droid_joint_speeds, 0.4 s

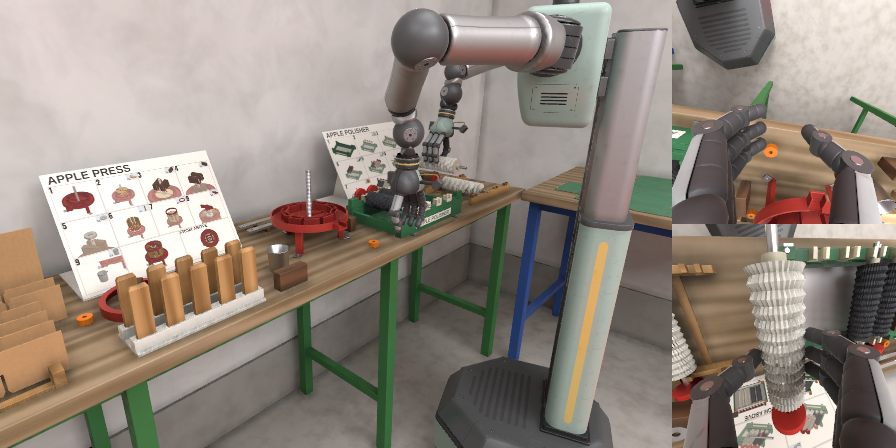R joints 95 71 -109 130 -61 -5 77, 404 -241 168, 10 28 -96, 32 90 29, 48, tips 0 -34 145, 23 31 146, 0 31 146, -23 31 146. L joints 97 60 -125 130 -65 -15 53, 355 283 103, 0 0 -100, 23 97 0, 40, tips 0 30 145, 23 -28 146, 0 -28 147, -23 -28 146. Torso joints 833. Base. Camera 41 1343 499, 41 -85 -34, -90 -43 -1

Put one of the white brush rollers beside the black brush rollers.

[-0.09, -0.53, 0.00, 0.02, 0.28, -0.22, 0.44, 0.74, 0.000, 0.000, 0.000, 0.000, 0.000, 0.000, 0.000, 0.000, 0.000, 0.000, 0.000, 0.000, 0.02, 0.01, 0.01, 0.02, -0.02, 0.01, 0.01, 0.68, 0.000, 0.000, 0.000, 0.000, 0.000, 0.000, 0.000, 0.000, 0.000, 0.000, 0.000, 0.000, -0.007, 0.000, 0.000, 0.000]
